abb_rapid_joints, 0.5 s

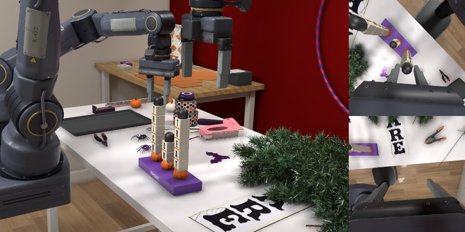R joints -1 1 -35 75 -16 93 -36, 321 -501 383, 0 0 -100, 0 -100 0, 110. L joints -7 66 67 72 -66 96 -73, 468 -83 226, 0 0 -100, -59 81 0, 38. Torso joints 584. Base. Camera -251 -1272 571, 53 80 -27, 84 -54 3
T_ROB_R: MoveAbsJ [-1.3,1.1,-34.8,75.0,-16.1,92.6,-35.9], vmax, fine, tool0;
T_ROB_R: g_MoveTo 110.0;
T_ROB_L: MoveAbsJ [-7.3,66.2,66.7,72.2,-66.1,96.3,-72.7], vmax, fine, tool0;
T_ROB_L: g_MoveTo 38.1;
Set_torso [584.2];
Set_base [0.0,0.0,0.0];

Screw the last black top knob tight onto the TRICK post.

T_ROB_L: MoveAbsJ [-9.2,62.6,60.0,72.2,-60.6,92.3,-14.7], vmax, fine, tool0;
Set_base [0.0,-0.1,0.0];
